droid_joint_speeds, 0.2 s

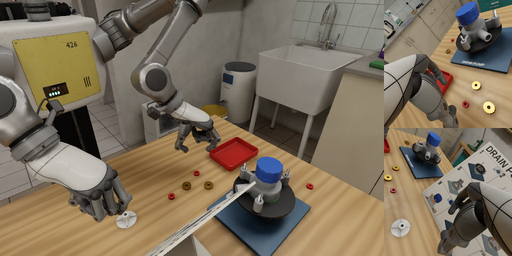R joints 79 73 -79 131 59 -57 61, 600 -179 132, 0 0 -100, 90 43 0, 22, tips 15 24 122, 17 77 123, 7 47 80, -11 44 71. L joints 115 41 -118 125 75 -78 152, 587 113 89, 0 0 -100, -70 -72 0, 30, tips 14 -19 123, 16 -83 125, 7 -47 80, -11 -43 71. Torso joints 632. Base. Camera 899 -278 477, -55 65 -53, 76 65 0

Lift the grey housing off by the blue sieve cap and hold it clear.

[0.00, 0.00, 0.00, 0.00, 0.00, 0.00, 0.00, 0.79, 0.000, 0.000, 0.000, 0.000, 0.000, 0.000, 0.000, 0.000, 0.000, 0.000, 0.000, 0.000, 0.19, 0.20, 0.02, 0.02, -0.06, 0.15, -0.58, 0.57, -0.011, 0.037, 0.035, 0.001, -0.036, 0.036, 0.000, 0.000, 0.000, 0.000, 0.000, 0.000, 0.001, 0.000, 0.000, 0.00]
